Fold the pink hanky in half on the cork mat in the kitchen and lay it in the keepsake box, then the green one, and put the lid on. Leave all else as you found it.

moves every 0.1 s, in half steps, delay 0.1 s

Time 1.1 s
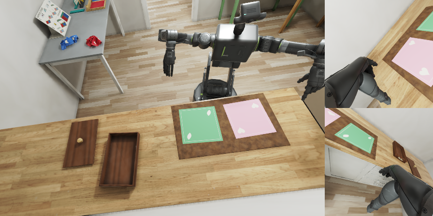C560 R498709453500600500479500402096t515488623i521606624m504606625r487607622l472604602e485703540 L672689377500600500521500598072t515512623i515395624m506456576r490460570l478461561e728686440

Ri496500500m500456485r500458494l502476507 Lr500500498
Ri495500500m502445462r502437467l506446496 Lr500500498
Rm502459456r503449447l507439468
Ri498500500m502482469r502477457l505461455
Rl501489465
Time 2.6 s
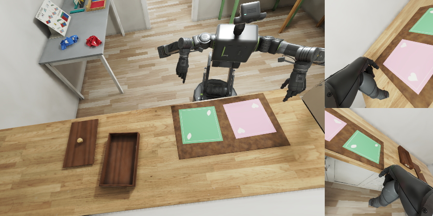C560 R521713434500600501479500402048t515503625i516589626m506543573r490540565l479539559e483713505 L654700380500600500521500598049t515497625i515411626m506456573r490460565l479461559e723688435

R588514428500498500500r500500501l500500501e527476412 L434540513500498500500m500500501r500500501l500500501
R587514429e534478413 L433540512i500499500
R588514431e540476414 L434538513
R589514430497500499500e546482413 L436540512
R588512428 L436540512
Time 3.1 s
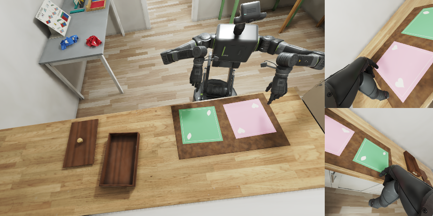C560 R542717416500600501479501402053t515500624i515593626m506543574r490540566l479539560e491708483 L638710383501600500520500598053t515500624i515407626m506456575r490460566l478461560e715688429

R588512428 L434540513
R587512429 L433540514e455504477
R588514431 L434540513e453504478
R568510449 L451530511
R537506475 L474516507
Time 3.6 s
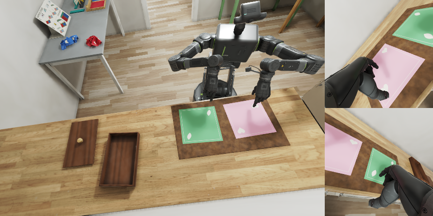C560 R563721399500600500479500402053t515500624i515593626m506543574r490540566l479539560e506705463 L622720385500600500520500598053t515500624i515407626m506456575r490460566l478461560e705690423

R509498495
hold
hold
R499498503500498500500
hold
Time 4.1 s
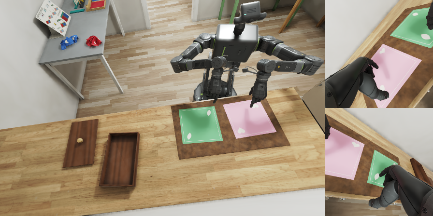C560 R566721397500600500479500402053t515500624i515593626m506543574r490540566l479539560e509705459 L620721386500600500520500598053t515500624i515407626m506456575r490460566l478461560e702690422

hold
R501498502 L501496502
hold
hold
hold
B501499502
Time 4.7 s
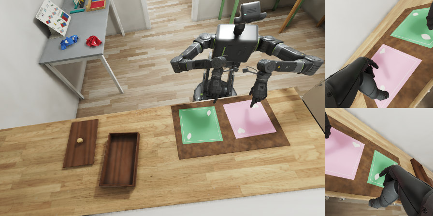C560 R566721397500600500480500402053t515500624i515593626m506543574r490540566l479539560e509705459 L620721386500600500520500598053t515500624i515407626m506456575r490460566l478461560e702690422

B506496511
B514489527
B523482544
B531477558
B536475566
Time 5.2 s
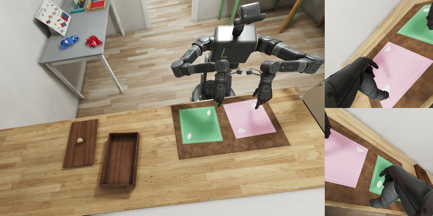C560 R571721389500600500487500401053t515500624i515593626m506543574r490540566l479539560e509705447 L626721382500600500513500599053t515500624i515407626m506456575r490460566l478461560e704690424

B537474568
B535475564
B530479555
B521485541
B512491523
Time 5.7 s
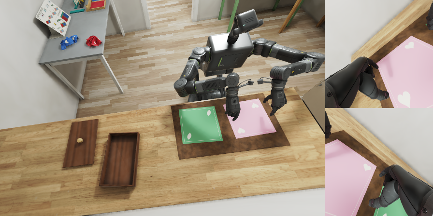C560 R586722364500600500510500401053t515500624i515593626m506543574r490540566l479539560e514705408 L641721370500600501491499600053t515500624i515407626m506456575r490460566l478461560e709690430

hold
hold
hold
hold
hold
